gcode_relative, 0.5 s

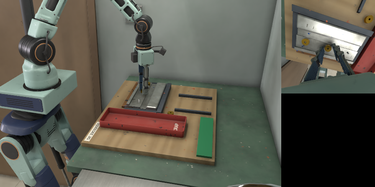R 408 185 78, 0 1 -100, 55 -83 -1, 34. Base. Camera 715 -982 644, -24 86 -44, 96 26 0

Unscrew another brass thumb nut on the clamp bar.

G91 G1 X0.0 Y0.0 Z0.0 A0.0 B0.0 C-0.3 S15.2
